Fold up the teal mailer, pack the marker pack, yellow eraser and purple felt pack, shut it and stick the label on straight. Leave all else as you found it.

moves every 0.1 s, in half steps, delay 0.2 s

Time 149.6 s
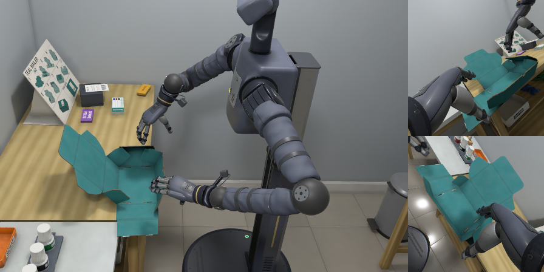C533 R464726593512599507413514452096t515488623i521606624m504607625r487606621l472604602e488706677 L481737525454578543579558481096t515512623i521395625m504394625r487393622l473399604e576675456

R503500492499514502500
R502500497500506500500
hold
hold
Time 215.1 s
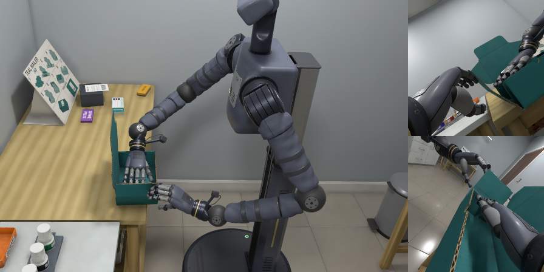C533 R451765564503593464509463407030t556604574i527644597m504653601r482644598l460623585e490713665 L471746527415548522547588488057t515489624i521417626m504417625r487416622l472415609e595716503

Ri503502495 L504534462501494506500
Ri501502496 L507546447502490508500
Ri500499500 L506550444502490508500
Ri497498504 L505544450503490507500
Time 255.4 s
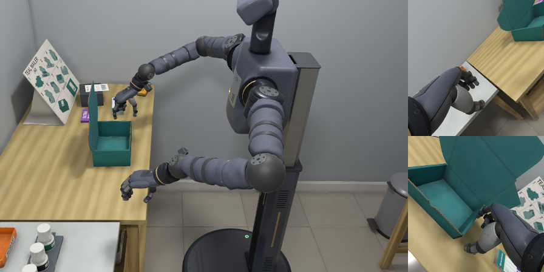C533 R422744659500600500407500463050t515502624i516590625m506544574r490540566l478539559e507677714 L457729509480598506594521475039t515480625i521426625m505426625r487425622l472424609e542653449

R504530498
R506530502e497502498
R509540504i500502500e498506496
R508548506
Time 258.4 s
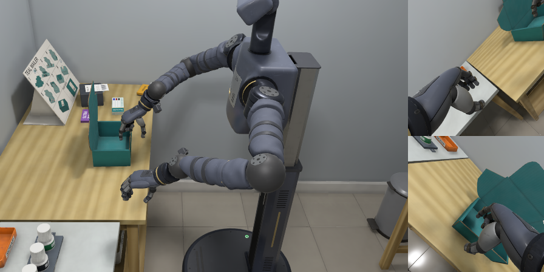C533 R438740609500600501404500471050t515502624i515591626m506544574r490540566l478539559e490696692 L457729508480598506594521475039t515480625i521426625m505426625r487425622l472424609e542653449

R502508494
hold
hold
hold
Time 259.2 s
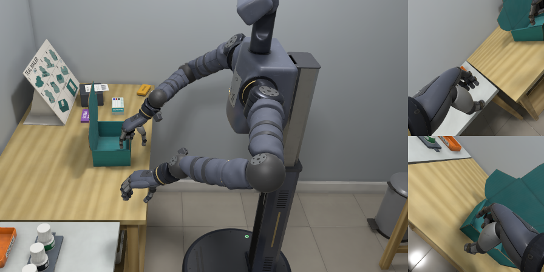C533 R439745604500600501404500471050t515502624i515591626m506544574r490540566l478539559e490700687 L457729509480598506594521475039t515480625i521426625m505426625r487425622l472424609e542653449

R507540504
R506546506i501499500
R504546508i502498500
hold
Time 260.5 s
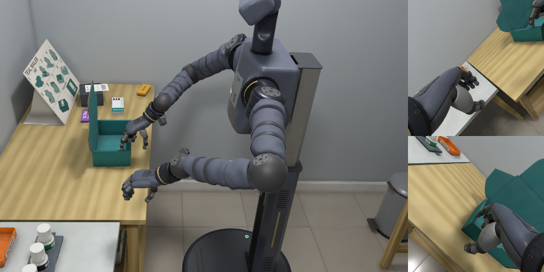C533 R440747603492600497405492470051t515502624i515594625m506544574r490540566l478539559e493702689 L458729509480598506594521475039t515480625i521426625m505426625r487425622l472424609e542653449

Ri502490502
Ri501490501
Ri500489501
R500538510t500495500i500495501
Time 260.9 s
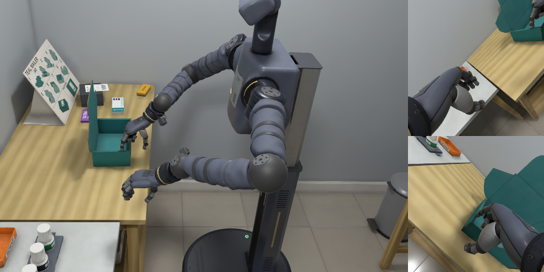C533 R440747603492600497405492470051t515502624i517594626m506544574r490540566l478539559e493702689 L458729509480598506594521475039t515480625i521426625m505426625r487425622l472424609e542653449

R499526509
R497516508507502483500i501496502
R496508507i500496501
R495502504
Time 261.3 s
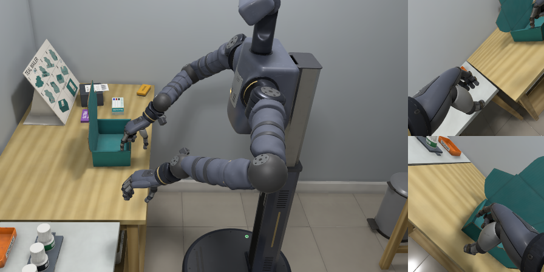C533 R440747603494600498405493470055t515499624i516594626m506544574r490540566l478539559e492702689 L458729509480598506594521475039t515480625i521426625m505426625r487425622l472424609e543653449

R496498502i500499500
R498488503
R498474506i500502500
R497458522501498498500i500504499
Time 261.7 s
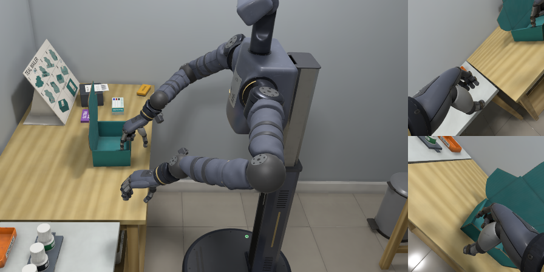C533 R439746604498600500405498470055t515497624i516591627m506544574r490540566l478539559e491701688 L457729509480598506594521475039t515480625i521426625m505426625r487425622l472424609e543653449

R493450546501496498500i499504499
R491454574500492500500e521444565
R489468594500488500500
R488480608500484500500
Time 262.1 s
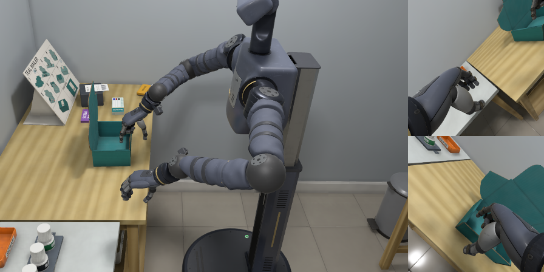C533 R438738609500600500405500469057t515497624i516594626m506544574r490540566l478539559e491696692 L457729508480598506594521475039t515480625i521426625m505426625r487425622l472424609e543653449

R487484609498484499500
R487486609498484499500
R487486609500484500500
R487486609500484500500
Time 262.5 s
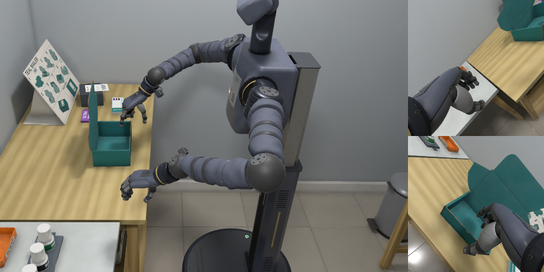C533 R435733631500600500409500459057t515497624i515595626m506544574r490540566l478539559e501682709 L457729509480598506594521475039t515480625i521426625m505426625r487425622l472424609e542653449

R487484609500484500500
R487484609500484500500
R487486605500486500500
R489488591500486500500
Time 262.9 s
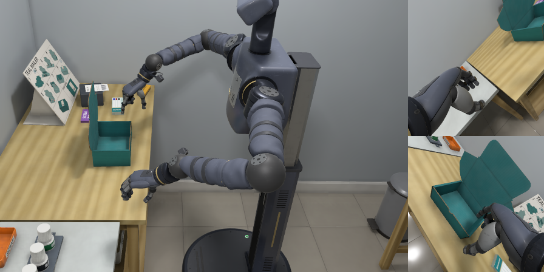C533 R432730654500600500414500449057t515497624i515595626m506544574r490540566l478539559e513669719 L457729509480598506594521475039t515480625i521426625m505426625r487425622l472424609e542653449

R492490569501488498500
R494494544
R498498518500498500500
R501500503
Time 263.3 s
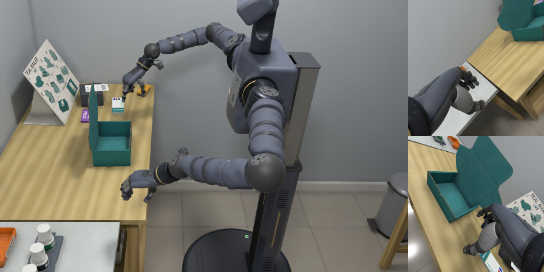C533 R430727674500600500420500440057t515497624i515595626m506544574r490540566l478539559e519663722 L457729509480598506594521475039t515480625i521426625m505426625r487425622l472424609e542653449

hold
hold
hold
hold
hold
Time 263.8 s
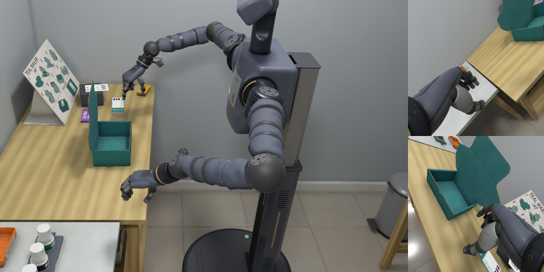C533 R429726676500600500420500440057t515497624i515595626m506544574r490540566l478539559e519662722 L457729509480598506594521475039t515480625i521426625m505426625r487425622l472424609e542653449

B498500498
B490500492
R502500501 B479500482
B467501472
R511496505 L509494504 B457502462
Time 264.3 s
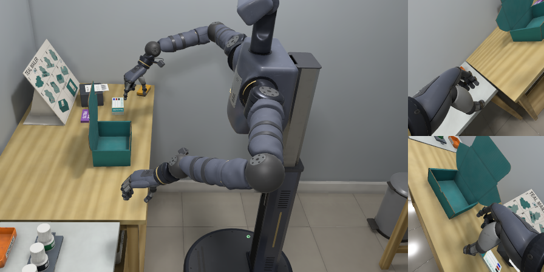C533 R432727678500600500419500441057t515497624i515595626m506544574r490540566l478539559e522662723 L458730510481598506594520473039t515480625i521426625m505426625r487425622l472424609e543653449

B448502456
L503498502 B441503452
B436503448
B435503446
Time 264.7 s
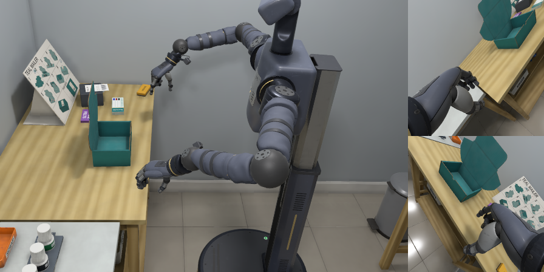C533 R464727694500600500413500451057t515497624i515595626m506544574r490540566l478539559e554662727 L470729524481598508590521463039t515480625i521426625m505426625r487425622l472424609e546653453

B435503447
B437503447
B441503451
R498500499 B448502457
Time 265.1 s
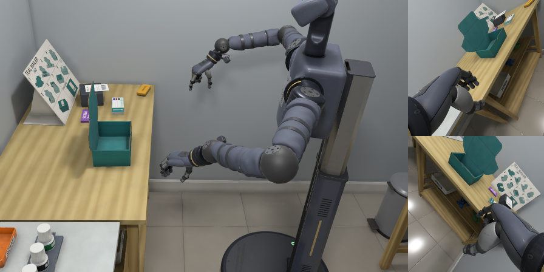C533 R511726709500600500406500465057t515497624i515595626m506544574r490540566l478539559e604662727 L489729541483598511583521448039t515480625i521426625m505426625r487425622l472424609e552653458

B457502465
B467501472
R493502500 B478501482
R491502499 L494504498 B490501492
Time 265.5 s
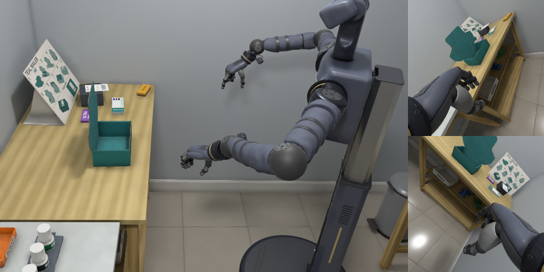C533 R548726715499600500403499478057t515497624i515595626m506544574r490540566l478539559e645662721 L505729551484598513576521438039t515480625i521426625m505426625r487425622l472424609e557653461

B503501493
B516500483
R495504504 L493502503 B529500467
L496502507 B540499453
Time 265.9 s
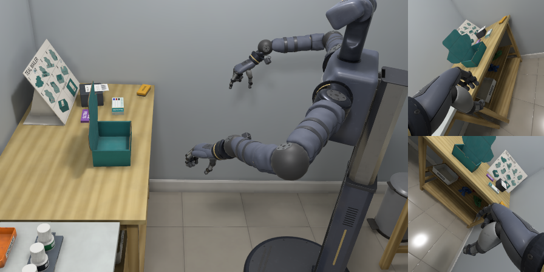C533 R554726716499600500402499480057t515497624i515595626m506544574r490540566l478539559e655662719 L507729553484598514574521436039t515480625i521426625m505426625r487425622l472424609e558653462

R498506506 B550498442
R499504504 B557497433
L497500505 B562496429
R501502503 B564496427
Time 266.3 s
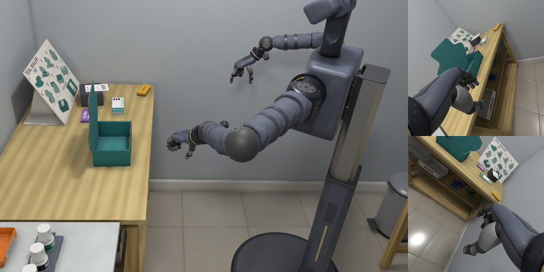C533 R557726734500600500400500494057t515497624i515595626m506544574r490540566l478539559e657662722 L487729579486598516565521427039t515480625i521426625m505426625r487425622l472424609e530653479

L501500503 B564496429
B560496433
B553496439
B544497450
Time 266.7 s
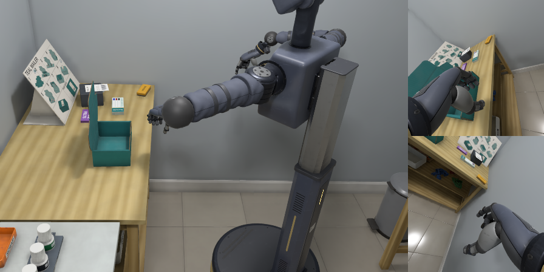C533 R566727759500600500401500515057t515497624i515595626m506544574r490540566l478539559e662662727 L465729623490598518548521415039t515480625i521426625m505426625r487425622l472424609e487653515

R503496495 B534498464
L503496492 B522499478
R499496494 B510499491
R499496494 L501498491 B504499504
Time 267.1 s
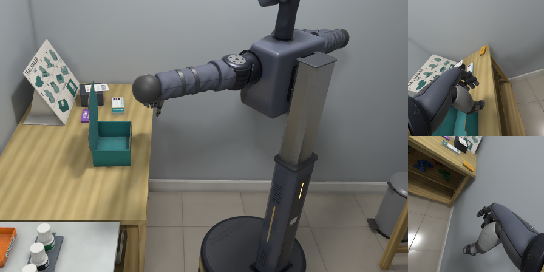C533 R576727775500600500404500529057t515497624i515595626m506544574r490540566l478539559e666662729 L457729654493598519535520409039t515480625i521426625m505426625r487425622l472424609e460653547

B505499515
B509499526
R495502504 L496502502500498500500 B514499536
R492504504 B519500546
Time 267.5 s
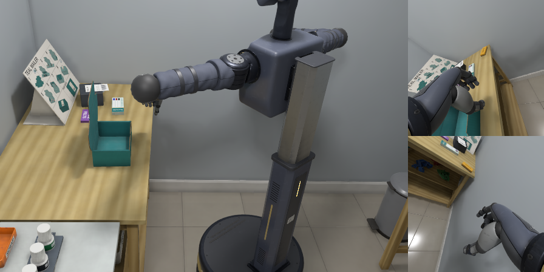C533 R572726776500600500404500527057t515497624i515595626m506544574r490540566l478539559e664662732 L455729652492598520537521409039t515480625i521426625m505426625r487425622l472424609e458653550

L497502501 B523500555
R497498498 B525500563
L499500497 B527501570
R498498499500498500500 L499500497 B530501577
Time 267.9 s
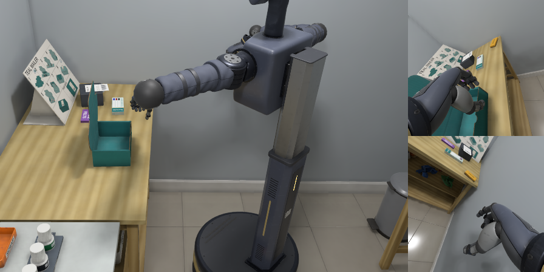C533 R544727779500600500401500514057t515497624i515595626m506544574r490540566l478539559e643663746 L445729641490598518550521416039t515480625i521426625m505426625r487425622l472424609e462653540

B532502581
B533502585
L498500499 B534503587
R499500497 B535503586
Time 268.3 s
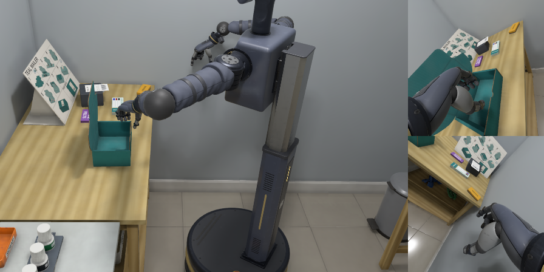C533 R500726776500600500400500491057t515497624i515595626m506544574r490540566l478539559e606663764 L434729619486598515567521428039t515480625i521426625m505426625r487425622l472424609e472653525

B534503584
B532503581
B531503577
R503498499 B529502571
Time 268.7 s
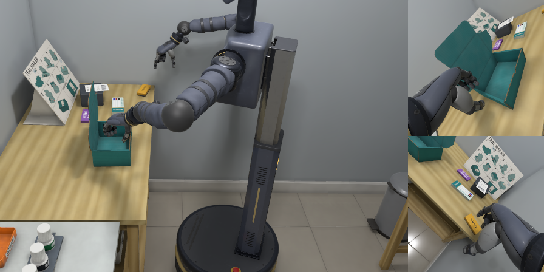C533 R452727760500600500406500467057t515497624i515595626m506544574r490540566l478539559e558663775 L426729592483598512582521447039t515480625i521426625m505426625r487425622l472424609e487653510

R503498499 B527502563
B523502556
B520502548
R504498501 B516501538
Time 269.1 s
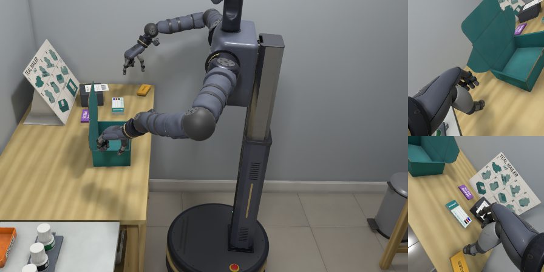C533 R417726739500600500414500449057t515497624i515595626m506544574r490540566l478539559e516663775 L426729569481598508591521464039t515480625i521426625m505426625r487425622l472424609e502653501

L502498501 B512501527
R503500502 L501498503 B507501517
R504500505500502500500 L499498504 B503501507
hold
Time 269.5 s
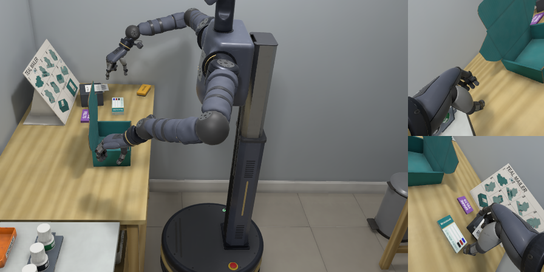C533 R401726725500600500420500440057t515497624i515595626m506544574r490540566l478539559e492663771 L427729557480598506594521474039t515480625i521426625m505426625r487425622l472424609e512653497

hold
hold
hold
hold
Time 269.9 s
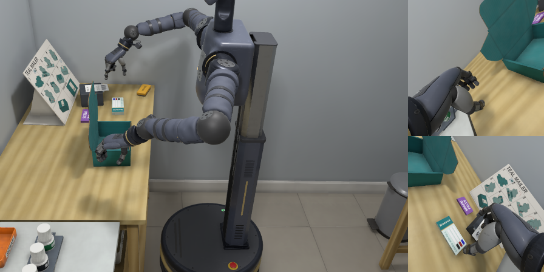C533 R400726725500600500420500440057t515497624i515595626m506544574r490540566l478539559e490662770 L427729557480598506595521475039t515480625i521426625m505426625r487425622l472424609e512653497

Ri500501500m500500501 B500500500
Rt500498500i502503500m500500510r500499504l501500501
Rt500495500i504507500m499507530r500499521l502497511
Rt500492499i505508499m498535546r497522548l500507536
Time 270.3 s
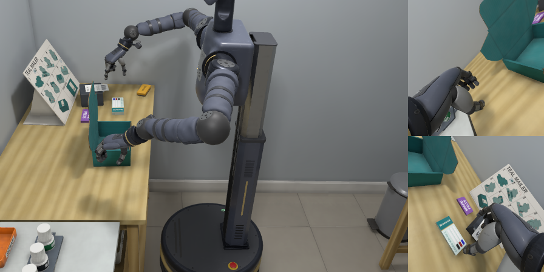C533 R400726725500600500420500440058t515497624i515596626m506543575r490540566l478539559e490662770 L427729557480598506595521475039t515480625i521426625m505426625r487425622l472424609e512653497

Rt500493499i505507499m498555540r496559551l494538547
Rt500495499m499550521r496560534l491566531
Rr500542509l493558508
Rm500515500r502516498l498532494
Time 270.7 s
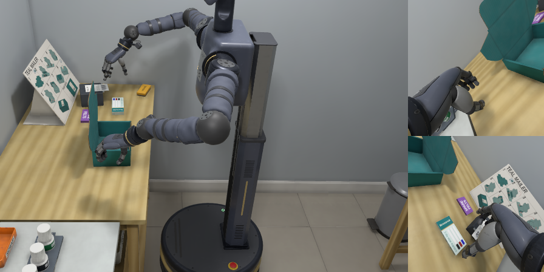C533 R400726725500600500420500440090t515489623i521605624m504583625r487574621l476557605e490662770 L427729557480598506595521475039t515480625i521426625m505426625r487425622l472424609e512653497

Rr501510498l500510495
hold
Rm500502499
R501504498500504500500t500506501i500495500m500496499r500495500l500498501
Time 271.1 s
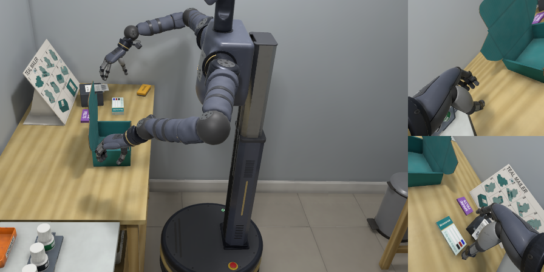C533 R400726725500600500420500440096t515488623i521604625m504605626r488604622l472602603e490662770 L427729557480598506595521475039t515480625i521426625m505426625r487425622l472424609e512653497

R503516492500510500500r500495500
R506530485500518500500t500505501i500497500m500495500r500495500
R508544477500528500500t500505501i500504499m500499500r500498500
R510554471500534500500t500508502i500503500m500498501
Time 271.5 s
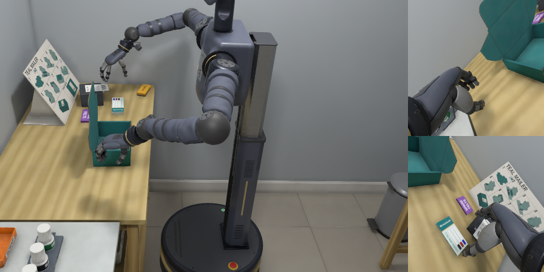C533 R401729724500600500417500444092t515493624i521596627m504602625r487602622l473599605e490663770 L427729557480598506595521475039t515480625i521426625m505426625r487425622l472424609e512653497

R512558467500536500500t500501500i500504498m500499500
R510560468500536500500t500503500i500502499m500498500
R509564470500536500500t500495499i500501499
R507564476501528503500
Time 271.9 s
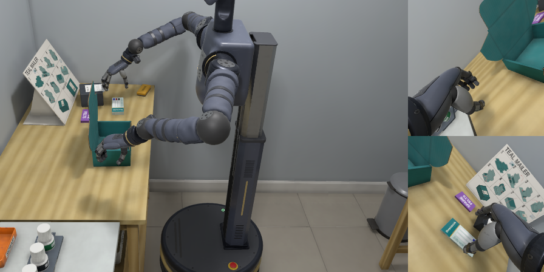C533 R403740717501600500406501466087t515498625i521599626m504600625r487601622l473598606e489667769 L427729557480598506595521475039t515480625i521426625m505426625r487425622l472424609e512653497

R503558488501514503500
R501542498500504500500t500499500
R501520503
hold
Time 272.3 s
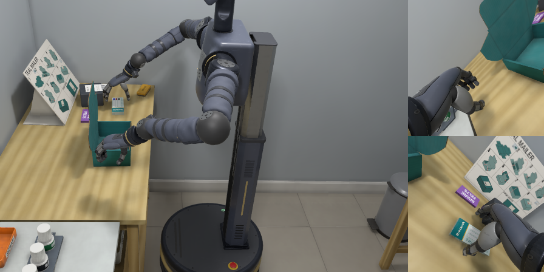C533 R404753713500600500402500482091t515494624i521600625m504600625r487601622l473598605e487676766 L427729557480598506595521475039t515480625i521426625m505426625r487425622l472424609e512653497

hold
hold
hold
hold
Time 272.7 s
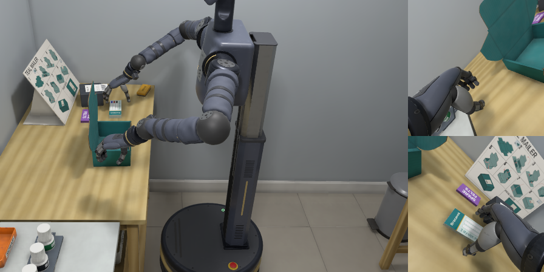C533 R404755713500600500402500482091t515494625i521600625m504600625r487601622l473598605e486677766 L427729557480598506595521475039t515480625i521426625m505426625r487425622l472424609e512653497

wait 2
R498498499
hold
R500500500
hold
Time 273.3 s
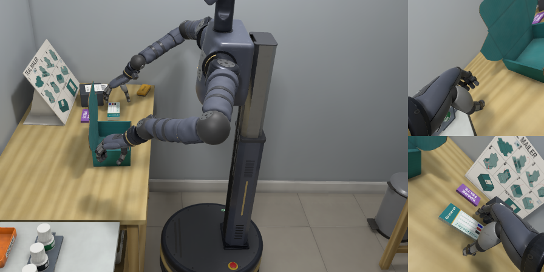C533 R404754713500600500402500482091t515494625i521600625m504600625r487601622l473598605e486677766 L427729557480598506595521475039t515480625i521426625m505426625r487425622l472424609e512653497

R500500500
R492500490500502500500
R484500477
R480500469500502500500
R480500469500502500500
R486500481
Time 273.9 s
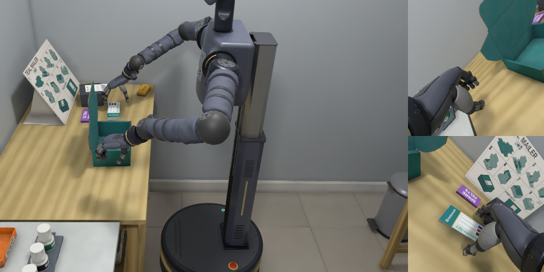C533 R402755711500600500401500483091t515494625i521600625m504600625r487601622l473598605e485679764 L427729557480598506595521475039t515480625i521426625m505426625r487425622l472424609e512653497

R494498494
hold
hold
hold
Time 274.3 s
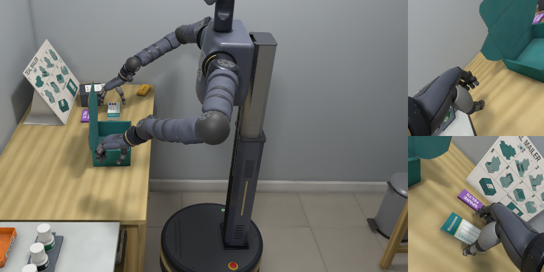C533 R399755707500600500401500484091t515494625i521600625m504600625r487601622l473598605e482682762 L427729557480598506595521475039t515480625i521426625m505426625r487425622l472424609e512653497

R498500518
R496500531500498500500
R498500525
hold
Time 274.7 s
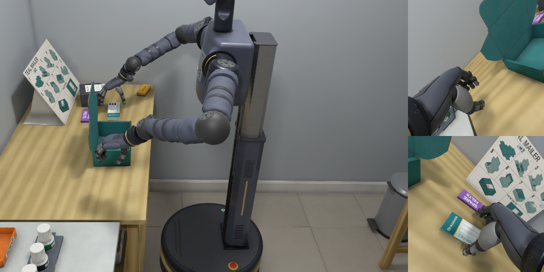C533 R399754708500600500401500484091t515494625i521600625m504600625r487601622l473598605e482682762 L427729557480598506595521475039t515480625i521426625m505426625r487425622l472424609e512653497

hold
R500500500
hold
hold
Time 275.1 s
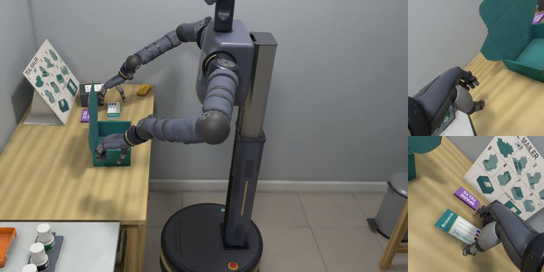C533 R399754711500600500401500483091t515494625i521600625m504600625r487601622l473598605e483680763 L427729557480598506595521475039t515480625i521426625m505426625r487425622l472424609e512653497

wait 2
R500514500t500504500i500494500m500495500r500495500l500495502
R501530498500502500500
R501538498t500504500i500495500m500495500r500495500l500495502
R501538498500502500500t500504500i500495500m500495500r500495500l499494501
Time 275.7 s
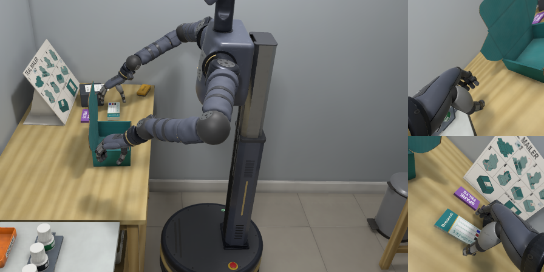C533 R399756711500600500401500483089t515495625i521598625m504599625r487600622l473597606e483681763 L427729557480598506595521475039t515480625i521426625m505426625r487425622l472424609e512653497

R502536501t500504500i500495500m500495500r500495500l499495501
R500530500t500504500i500495500m500495500r500495500l499497500
R500516500t500503500i500495500m500495500r500495500l500501499
Rt500503500i500495500m500495500r500495500l499503498
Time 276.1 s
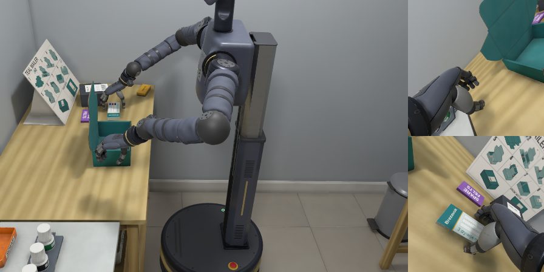C533 R399764711500600500401500484076t515501625i521590625m504592625r487593621l473585610e482685761 L427729557480598506595521475039t515480625i521426625m505426625r487425622l472424609e512653497

R500500500t500503500i500495500m500495500r500495500l499503498
Rt500503500i500495500m500495500r500495500l499507498
Rt500503500i500495500m500495500r500495500l499508498
Rt500504500i500495500m500495500r500495500
